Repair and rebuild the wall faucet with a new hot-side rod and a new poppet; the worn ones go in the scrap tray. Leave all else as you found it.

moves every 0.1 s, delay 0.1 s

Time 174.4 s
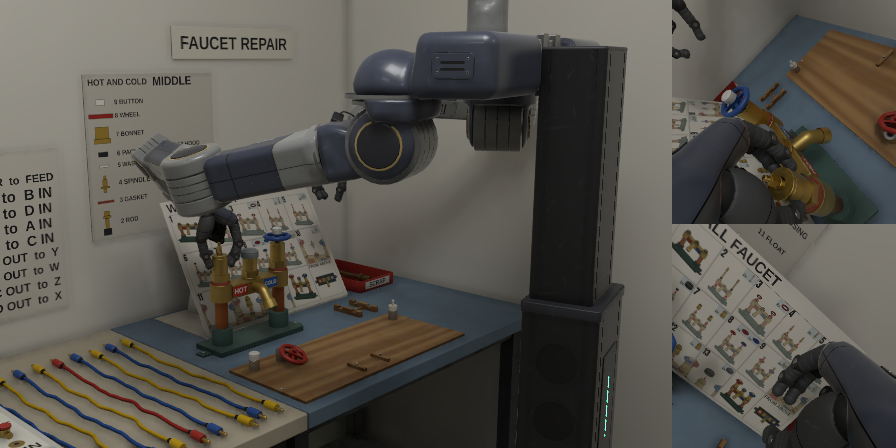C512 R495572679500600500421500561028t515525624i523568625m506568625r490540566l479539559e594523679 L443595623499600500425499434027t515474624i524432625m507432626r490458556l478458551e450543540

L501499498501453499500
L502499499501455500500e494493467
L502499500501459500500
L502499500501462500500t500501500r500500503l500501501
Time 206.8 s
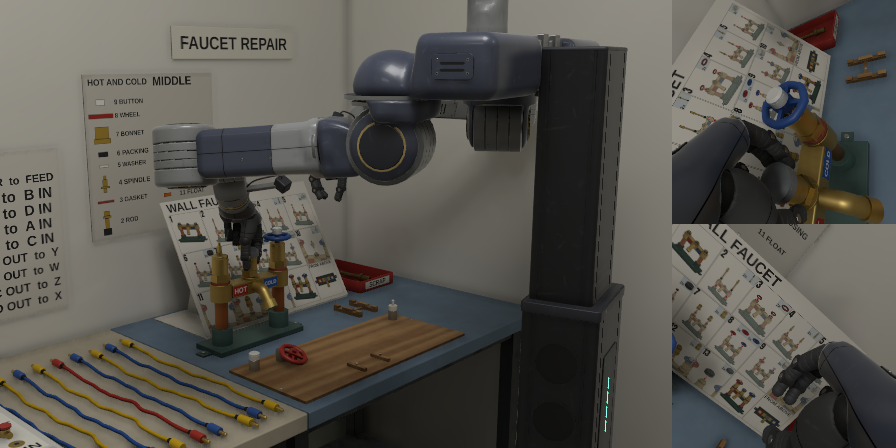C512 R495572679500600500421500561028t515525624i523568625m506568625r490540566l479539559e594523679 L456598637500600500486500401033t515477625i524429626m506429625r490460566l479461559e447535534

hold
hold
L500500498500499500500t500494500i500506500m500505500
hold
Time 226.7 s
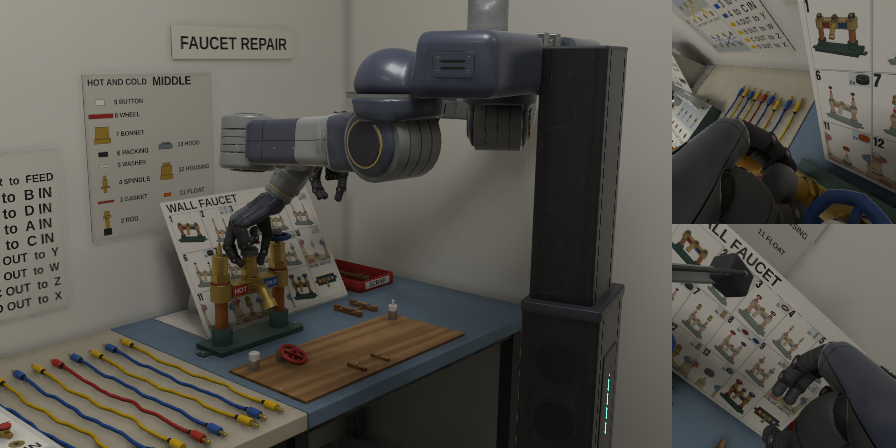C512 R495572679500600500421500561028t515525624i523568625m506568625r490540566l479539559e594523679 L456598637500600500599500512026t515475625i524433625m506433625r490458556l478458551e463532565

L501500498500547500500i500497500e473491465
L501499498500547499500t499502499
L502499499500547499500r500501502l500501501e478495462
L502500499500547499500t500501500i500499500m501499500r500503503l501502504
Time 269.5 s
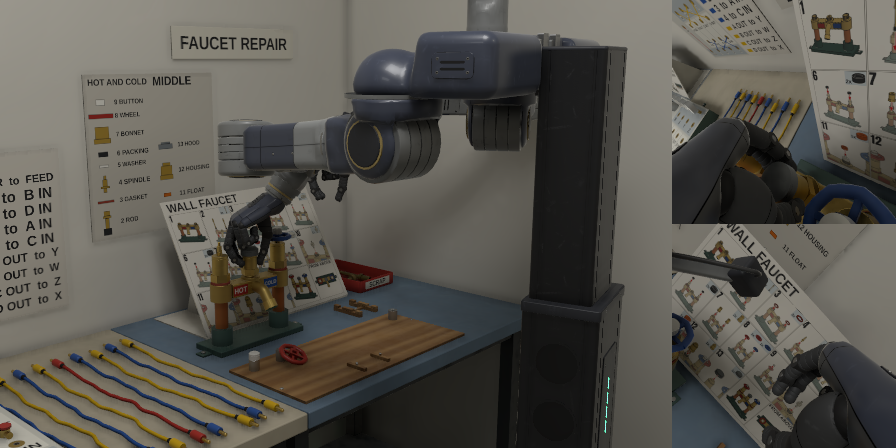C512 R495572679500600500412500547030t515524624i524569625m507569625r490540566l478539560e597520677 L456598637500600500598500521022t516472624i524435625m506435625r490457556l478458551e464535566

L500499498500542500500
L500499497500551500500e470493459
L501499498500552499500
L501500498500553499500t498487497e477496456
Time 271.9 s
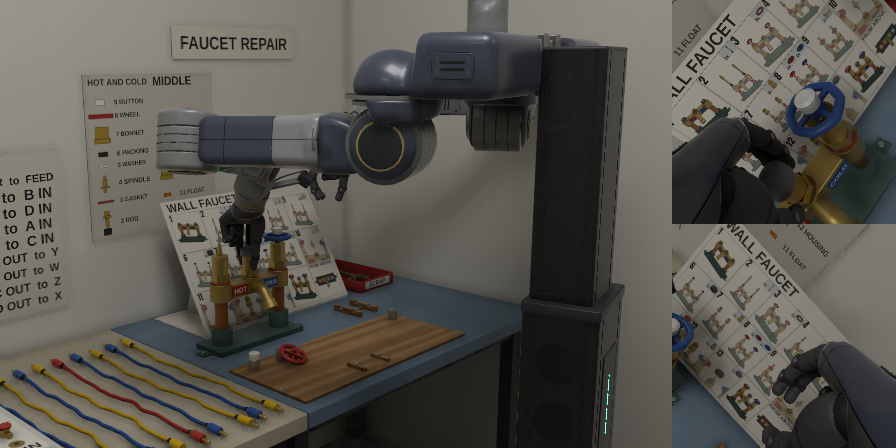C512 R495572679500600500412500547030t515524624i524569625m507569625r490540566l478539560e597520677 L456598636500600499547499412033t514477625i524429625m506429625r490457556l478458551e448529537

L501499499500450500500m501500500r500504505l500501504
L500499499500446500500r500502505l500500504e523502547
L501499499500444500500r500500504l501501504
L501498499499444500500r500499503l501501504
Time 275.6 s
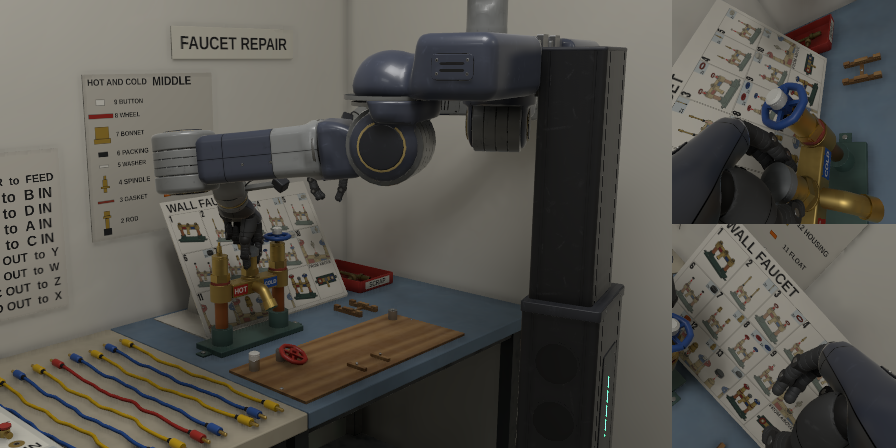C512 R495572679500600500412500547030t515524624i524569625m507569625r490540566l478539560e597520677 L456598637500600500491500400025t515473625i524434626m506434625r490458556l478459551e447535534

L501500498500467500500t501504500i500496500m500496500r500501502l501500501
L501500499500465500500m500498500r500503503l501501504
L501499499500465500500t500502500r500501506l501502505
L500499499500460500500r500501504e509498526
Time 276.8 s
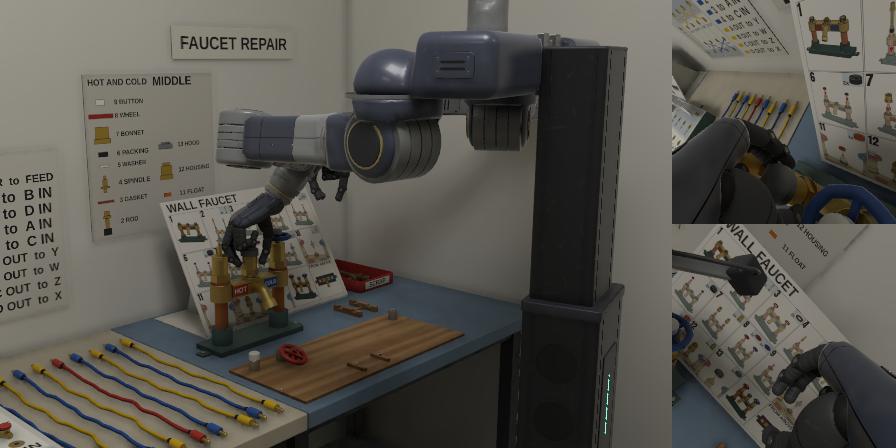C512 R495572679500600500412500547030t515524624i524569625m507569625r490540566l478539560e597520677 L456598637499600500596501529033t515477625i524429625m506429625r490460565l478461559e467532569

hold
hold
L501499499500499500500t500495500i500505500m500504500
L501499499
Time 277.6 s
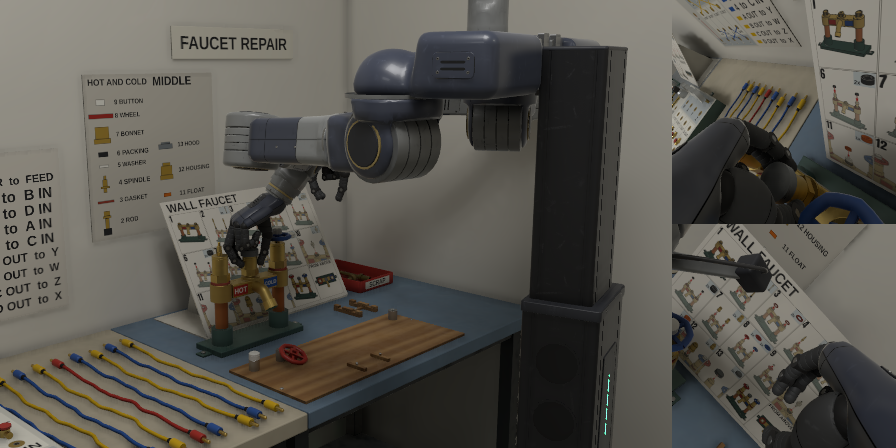C512 R495572679500600500412500547030t515524624i524569625m507569625r490540566l478539560e597520677 L456598637499600500595501530024t515473625i524434626m506434625r490460566l478461559e467532569

L500500499500522499500t501482494i498508497m500506497r500500497l501500497e486494487
L500500499500543500500t502477492i498511496m499510496
L500499497501553500500r500500497e467488458
L500499497501555500500t502478493i499512497m500510497r500500497l501500498
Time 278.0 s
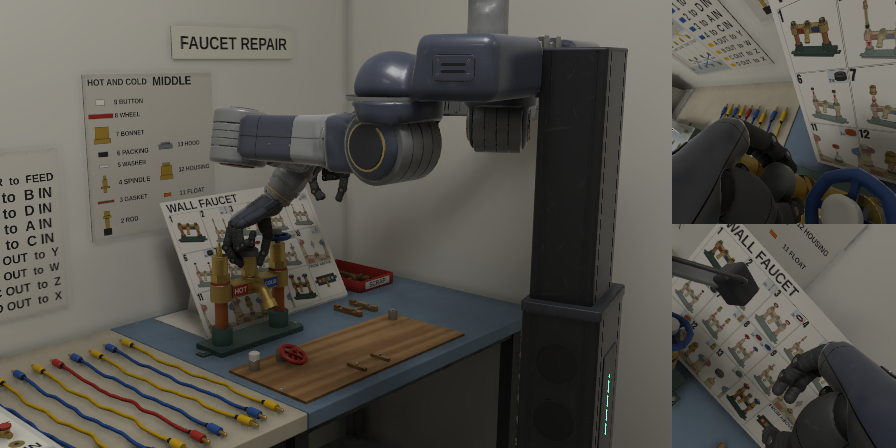C512 R495572679500600500412500547030t515524624i524569625m507569625r490540566l478539560e597520677 L456598637500600500599500487021t516471624i524435625m506434625r490460563l479461557e457529558

L500499498500555500500l500500498e474494456
L500499499500553500500t500478493r500500497l500500498e480496459
Re499500500 L500499499501546500500l500500498e487494468
Re499500500 L500499498501539500500r500499497l500499498e492496477
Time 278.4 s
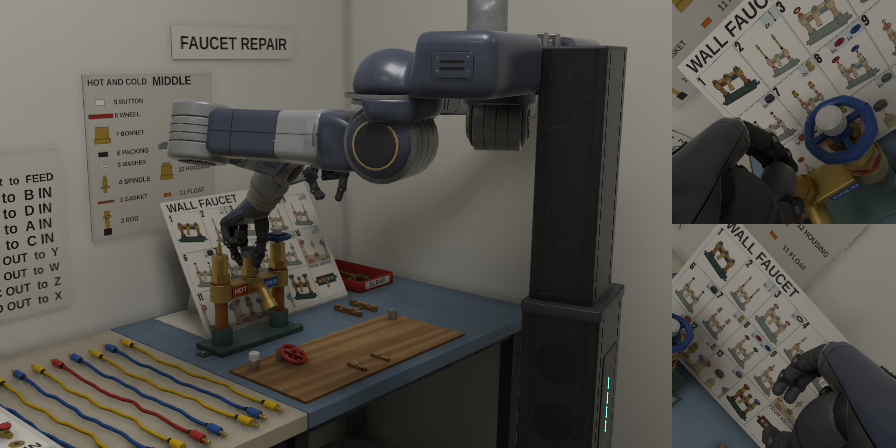C512 R495572679500600500412500547030t515524624i524569625m507569625r490540566l478539560e597520677 L456598637500600499560500420021t516471624i525435626m506435625r490460560l479460554e449526541

L500499498500535499500
L500499499500534499500
L500499499501533500500m500511496r499499499l500499498e498519492
Re498501501 L500499499501532500500
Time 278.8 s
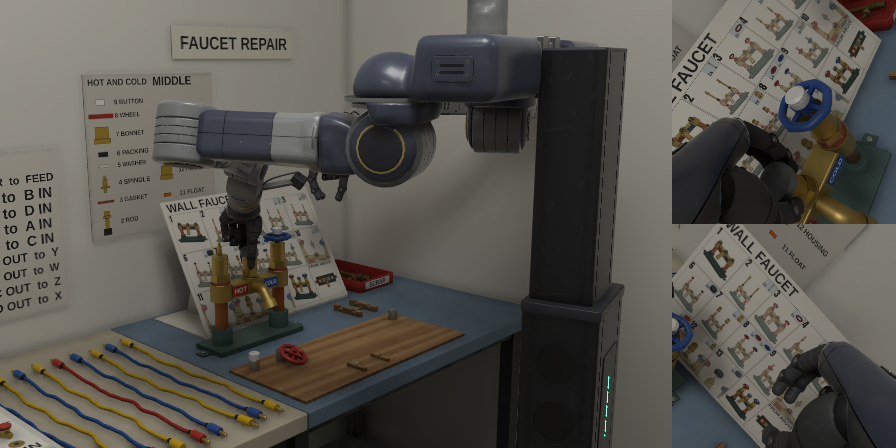C512 R495572679500600500412500547030t515524624i524569625m507569625r490540566l478539560e597519677 L456598637500600499517499402021t515471624i525435626m506434625r490459558l479459553e447528536

L500500499501526500500
L501499498501514500500m499510496r500499499e501513502
hold
hold
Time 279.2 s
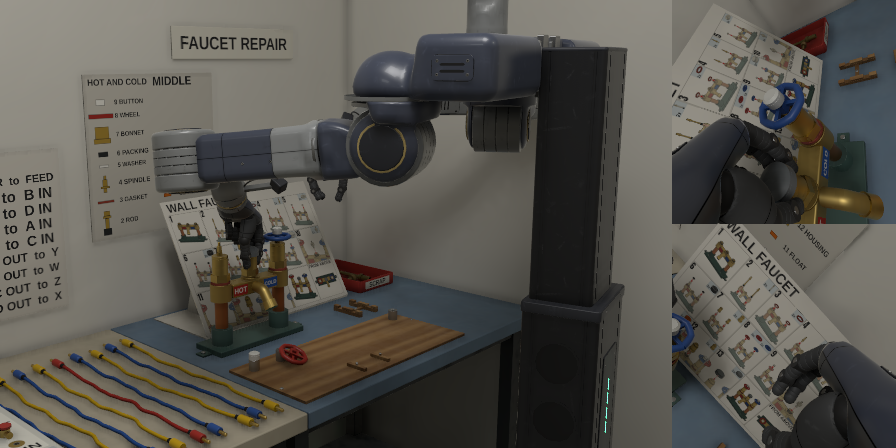C512 R495572679500600500412500547030t515524624i524569625m507569625r490540566l478539560e597519677 L456598637500600501482501402021t515471624i525435626m506435625r490458556l478459551e447535534

L500499499500500500500
hold
hold
Lt501487496i498506498m500506498
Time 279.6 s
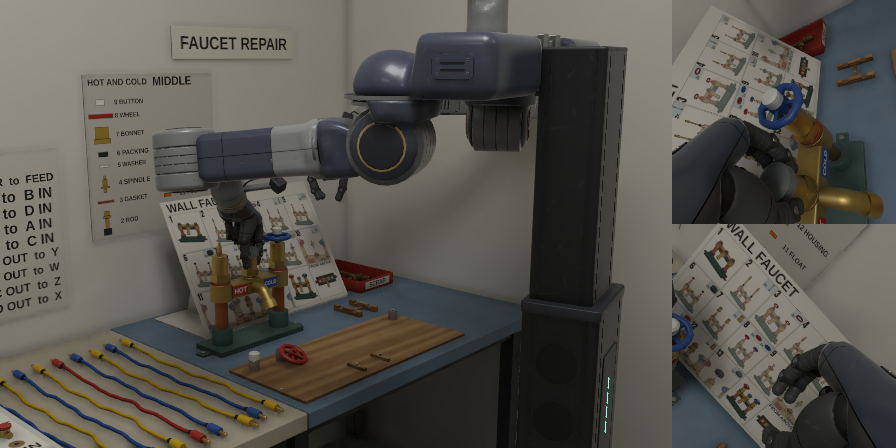C512 R495572679500600500412500547030t515524624i524569625m507569625r490540566l478539560e597519677 L456598637500600500481500402021t515471624i525435626m506435625r490458556l478459551e447536534

L500499499500497500500t500499500i500501500m500501500
L500499499500485500500t500501500i500499500m500499500
L501499498500474500500t500502500i500497500m500497500
Re498501501 L501500498500469500500t500503500i500496500m500496500e500487504
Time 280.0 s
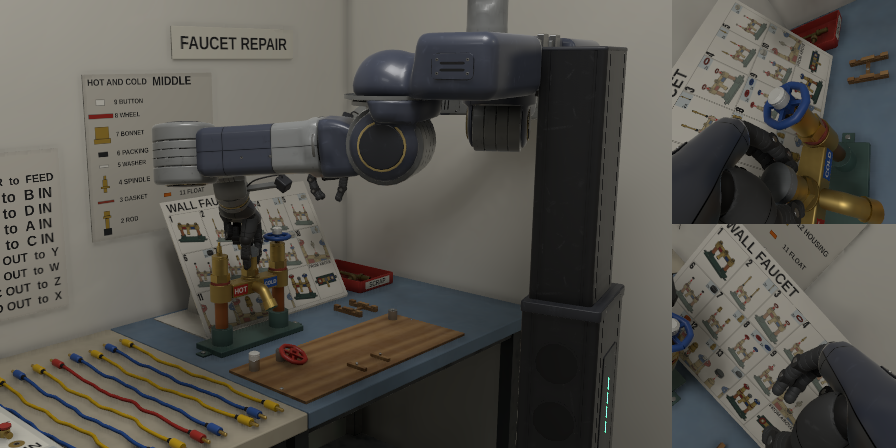C512 R495572679500600500412500547030t515524624i524569625m507569625r490540566l478539560e597519677 L456598637500600500496500400025t514474625i525434626m506434625r490458556l478459551e447533534

L502500498500467500500t501505500i500495500m500495500r500501502l500501501e502498507
L501500499500465500500t500503500i500496500m500497500r500500504l500501503
L500499499500463500500i499498500r500501503e506495519
L500499499500458500500r500501506l501501506
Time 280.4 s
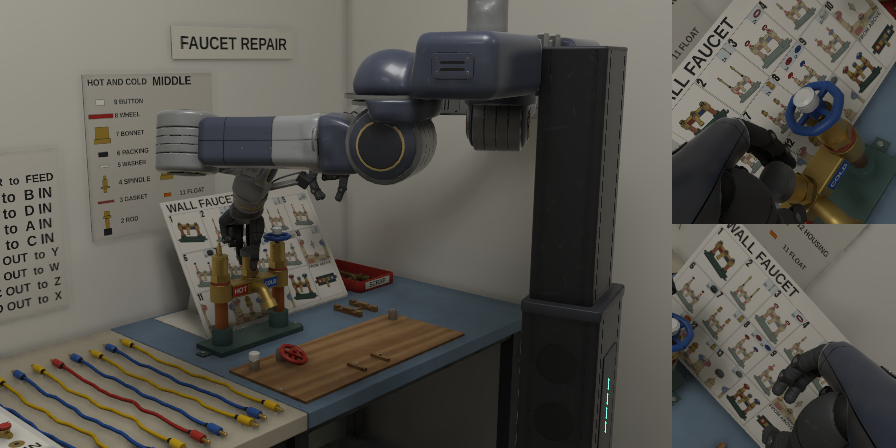C512 R495572679500600500412500547030t515524624i524569625m507569625r490540566l478539560e597520677 L456598637500600500545500411034t515477625i525429626m506429625r490458559l478460553e447530537

L501499499500451500500l500500504e515499537
L502499500500447500500m501500500r500501505l500500503
L501499500500445501500r500500502l500500502e527506547
L501500499499445500500r500500502
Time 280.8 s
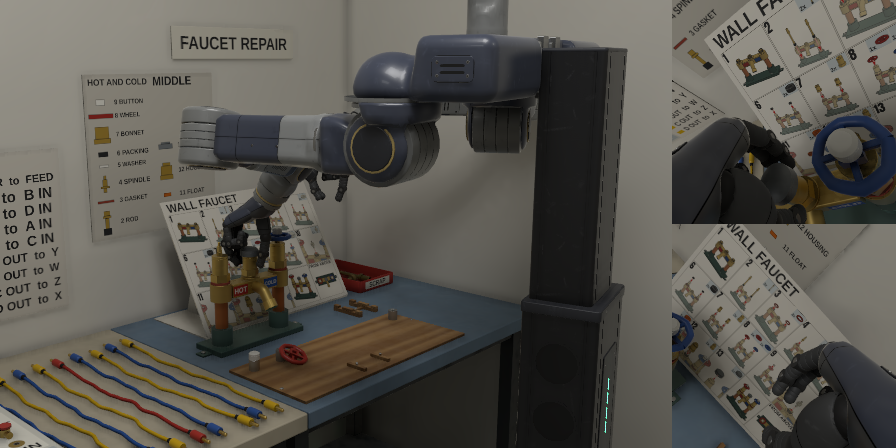C512 R495572679500600500412500547030t515524624i524569625m507569625r490540566l478539560e597520677 L456598637500600501596500474034t515478625i524428626m506429625r490460565l478460558e456530556

L501500498499445500500e536511544
L502500497499459500500
L503500497499481500500l501501501
hold
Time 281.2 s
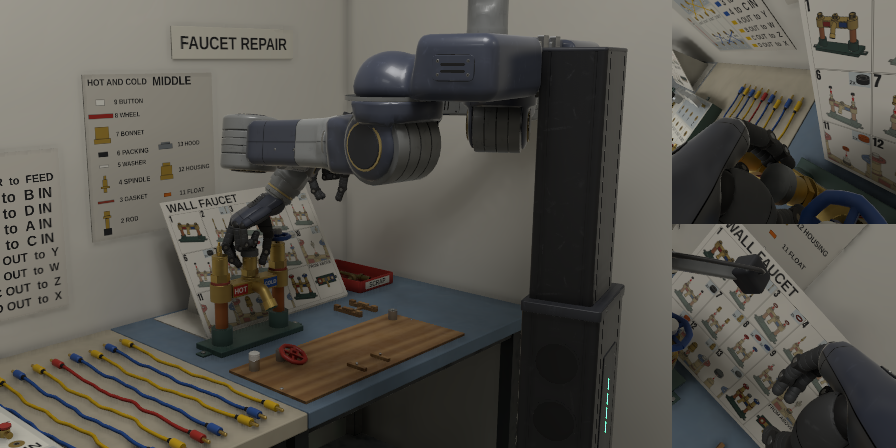C512 R495572679500600500412500547030t515524624i524569625m507569625r490540566l478539560e597520677 L456598637500600500595500530034t515478625i524428626m507429625r490460566l478461559e467533569

hold
Lt500498500i500502500m500501500
Lt500494500i500506500m500505500
L501499499501499500500i500506500
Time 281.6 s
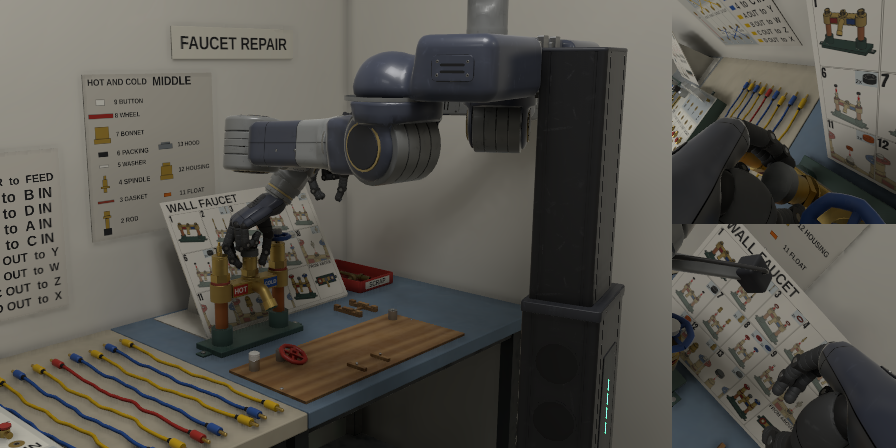C512 R495572679500600500411500547030t515524624i524569625m507569625r490540566l478539560e597520677 L456598637500600500595500531030t515475625i524431626m507430625r490460566l479461560e467533569

L500499499501500500500t500495500i500507500m500505500
L500500498500502500500t501500500i500502500m500505500
Lt501494498i499504498m500502499r500500499
L501500499500503500500t501485495i499508497m499505497r500500497l500500498
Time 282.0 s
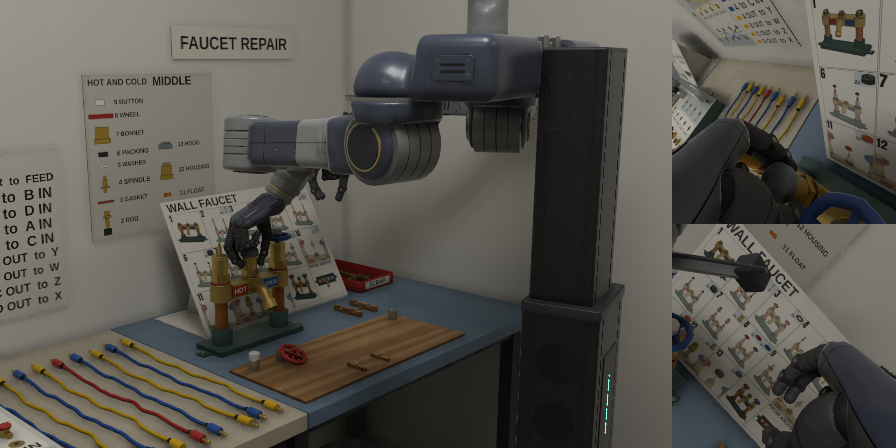C512 R495572679500600500412500547030t515524624i524569625m507569625r490540566l478539560e597520677 L456598637500600500596500530025t515474625i524434626m507434626r490460566l479461560e467534569

L501499499500522500500t502476492i498511496m499508496l501500497
L500499499500543500500i498512496m499510496r500500497e472490469
L499499498501553500500r500500497l501499497
L499499498501555499500i499512497r500500497e470492455
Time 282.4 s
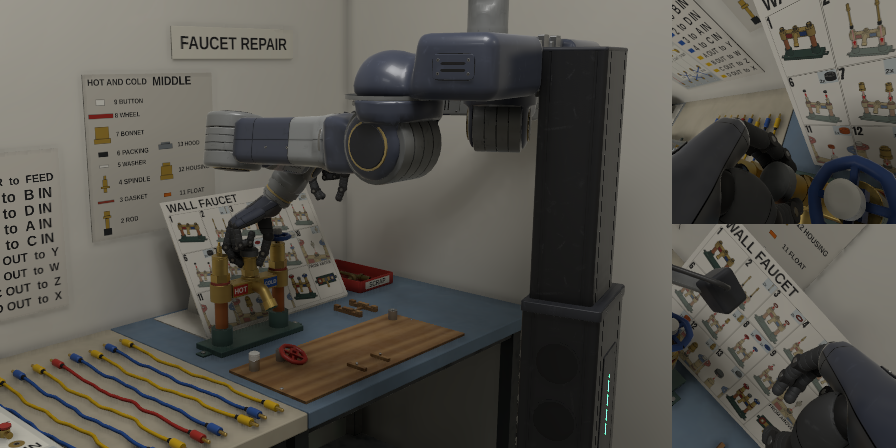C512 R495572679500600500412500547030t515524624i524569625m507569625r490540566l478539560e597520677 L456598637500600500597500477021t515471624i523435625m506435624r490460562l479461556e457531557

L500499498500555500500m500508497r500500497l500500498e475492456
L500499499500553500500r500500497l500500498
L501499499500546500500e486495467
L501499499501539499500t501478493r500499497l500499498
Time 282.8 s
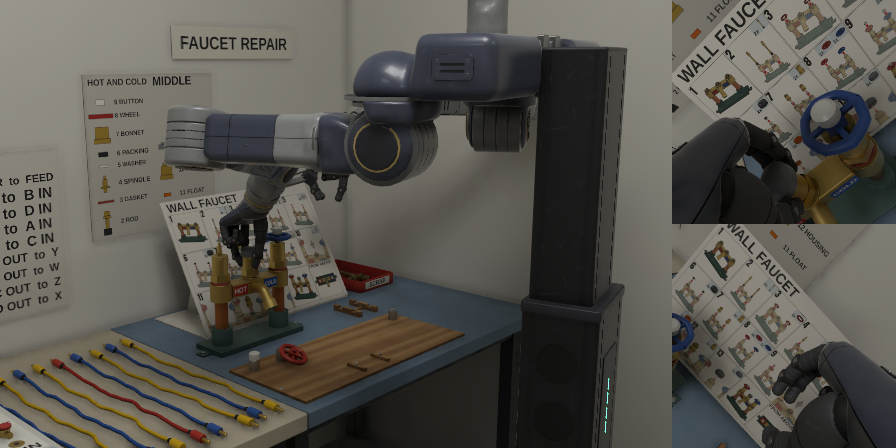C512 R495572679500600500412500547030t515524624i524569625m507569625r490540566l478539560e597520677 L456598637500600499560500420021t515471624i524435625m506435625r490460559l479460554e450529543

L501499498501536499500e494501483
L501499498500534499500
L500499499500533500500m500509496r499499499l500499499
L500499499501533500500
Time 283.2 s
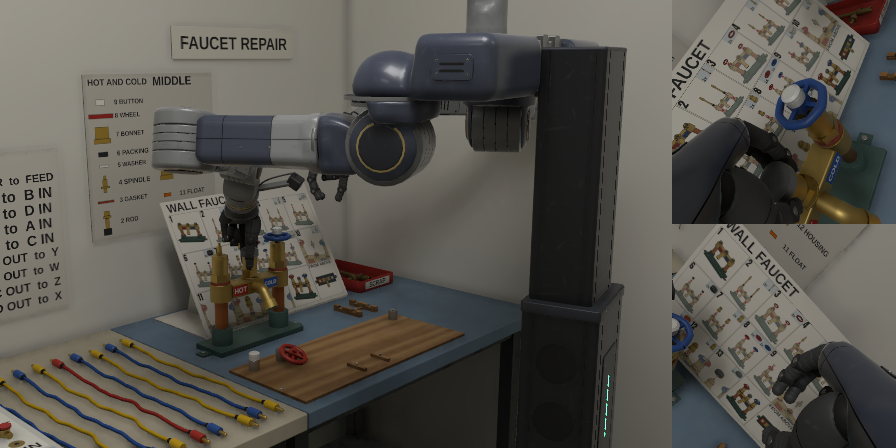C512 R495572679500600500412500547030t515524624i524569625m507569625r490540566l478539560e597520677 L456598637500600499511499401021t514471624i524434626m506435625r490459557l479460552e447529535

L501499499501526500500
L501499499501513500500m500509497r500498499l500499499
Lt502482495i498511497m500507498
Lt503479493i498512496m500508497
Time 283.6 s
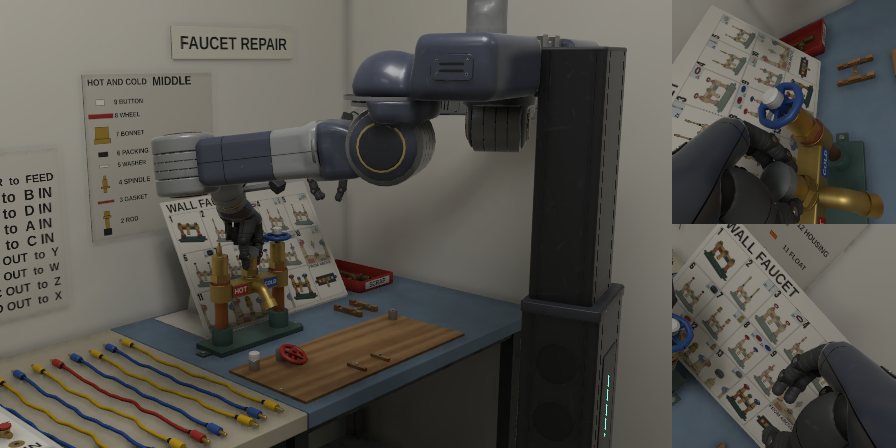C512 R495572679500600500412500547030t515524624i524569625m507569625r490540566l478539560e597520677 L456598637500600501481501402021t514471624i524435626m506435625r490458556l478458551e447537534

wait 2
L501499498500499500500t502484496i498509498m500506498
L501499498500496500500t501495499i499503500m500502500
L501499498499485501500t500501500i500499500m500499500e499485502
L501500498499474500500t500502500i500498500m500498500
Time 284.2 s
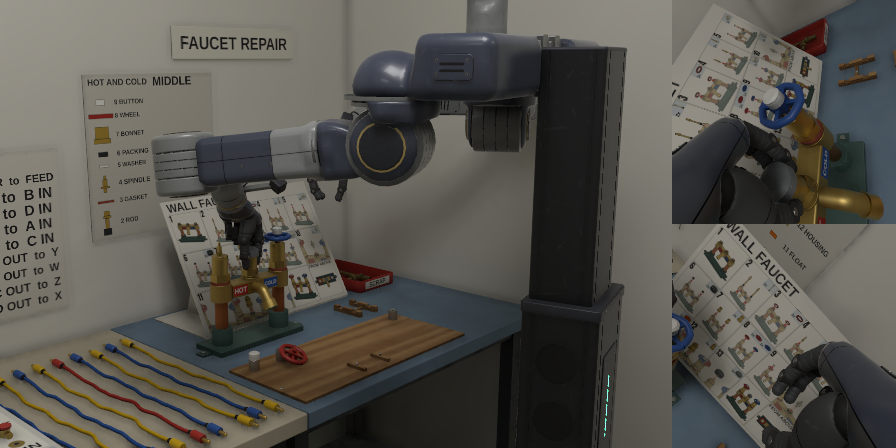C512 R495572679500600500412500547030t515524624i524569625m507569625r490540566l478539560e597520677 L456598637501600501484501401022t514472624i524435626m506434625r490457556l478458551e447537534

L501500498500469500500t501503500i500497500m500497500e500489503
L500500498500466500500t501504500i500496500m500496500e502499508
L500499499500464500500
L500498500501463500500m500499500r500501501l500501501
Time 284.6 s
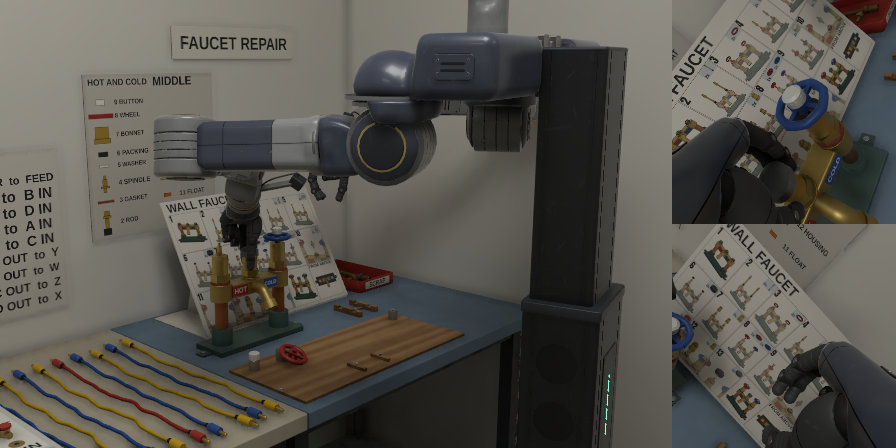C512 R495572679500600500412500547030t515524624i524569625m507569625r490540566l478539560e597520677 L456599636500600499527499404029t514475624i524431626m506431625r490457556l478458551e447531535

L501499500501458500500r500501502l501503503
L502500499500450500500r500502506l501502505e516500539
L501499499499446500500r500501504l500501503
L500499499499445501500r500501507l500499504
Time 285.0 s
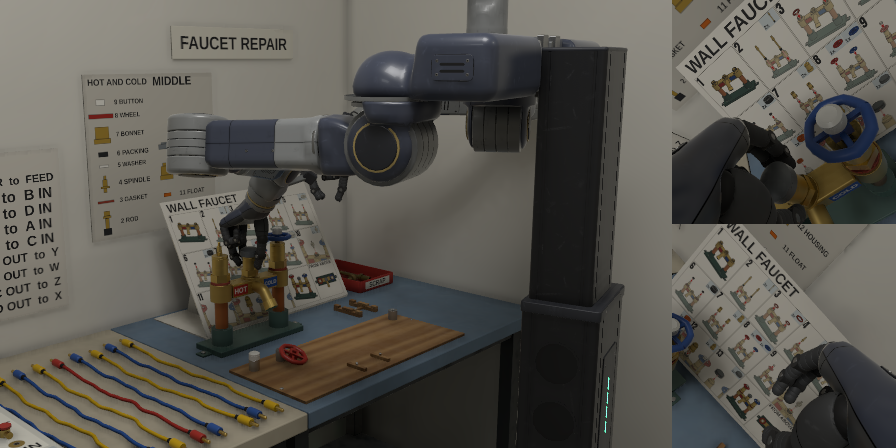C512 R495572679500600500412500547030t515524624i524569625m507569625r490540566l478539560e597520677 L456598637501600501585500447033t514477624i524429626m506429625r490459560l478460555e453531551

L501500499499445500500t501500500l500500503e533508548
L502500498500445500500r500501503
L502499498500461500500r500500501l500500501
L502501497499484500500r500500501l501500501
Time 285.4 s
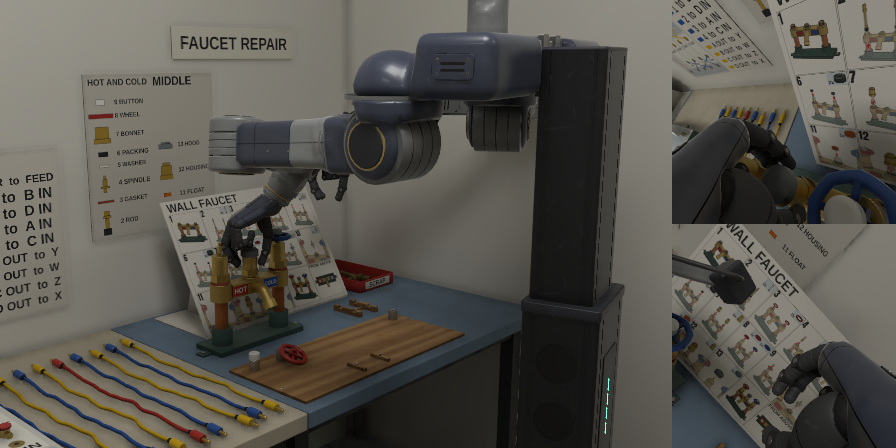C512 R495572679500600500412500547030t515524624i524569625m507569625r490540566l478539560e597520677 L456598637500600501599500516033t515477624i524429626m506429625r490460565l478460558e464534566

hold
hold
L500499498500499500500t500499500i500503500m501502500l500501501
L501499499t500495500i500507500m501505500
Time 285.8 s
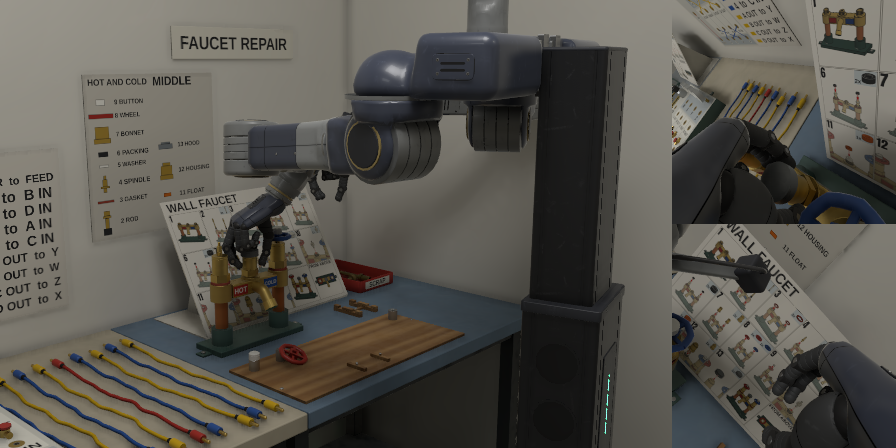C512 R495572678500600500412500547030t515524624i524569625m507569625r490540566l478539560e597520677 L456598636500600500595500530033t515477624i524429626m506430625r490460566l479460559e467535569

Lm500505500
L501499499500502500500t500496500i500507499m500505500
Lt500501500i499502499m500505500
L501499499500504500500t500493498i499507498m500504498r500500499
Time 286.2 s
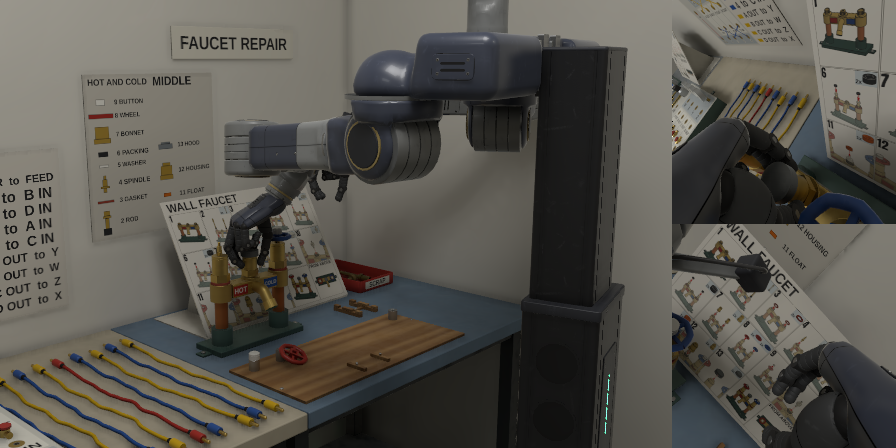C512 R495572679500600500412500547030t515524624i524569625m507569625r490540566l478539560e597520677 L456598637500600500595500530024t515474625i525435626m506434626r490460566l478461559e467535569

L501500499500522500500t501483495i498510497m499506497r500500497l501499498e485493484
L501500499501543500500t502476492i498514496m499509495
L500499498501553500500t502478493r500500497l501499497
L500499498500555499500r500500497e470494454
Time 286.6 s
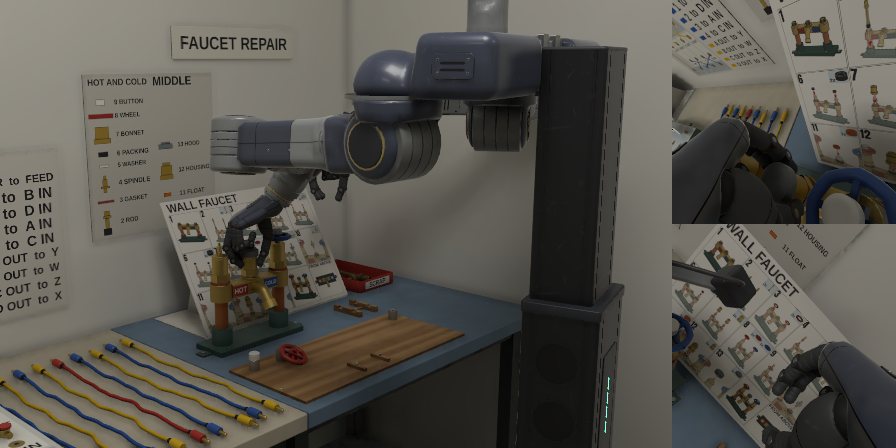C512 R495572679500600500412500547030t515524624i524569625m507569625r490540566l478539560e597520677 L456599637500600500599501487021t515472624i524435626m506436625r490460564l479460558e457533557

L500499498500555500500r500500497l500500498e475492455
L501499498500553500500m500509497r500500497l500500498
L501499498500547500500e487495468
L501499498500540499500r500499497l500499498
